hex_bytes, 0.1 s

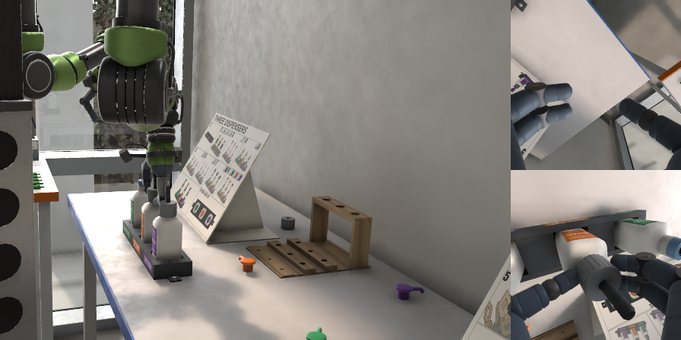R -207 340 1274, -15 92 37, -35 -40 85, 29, tips 0 -23 128, 12 22 130, -12 24 130. L -406 222 1617, 0 100 0, -90 0 43, 45, tips 0 32 130, 12 -31 131, -12 -31 131. Base. Camera 464, 1 20 98, 100 -5 0

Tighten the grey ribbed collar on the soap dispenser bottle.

7FA7FF8007FB6ECA6FE26800800800800800800800800800800800800800800800A43800800800800800800800800800800800800
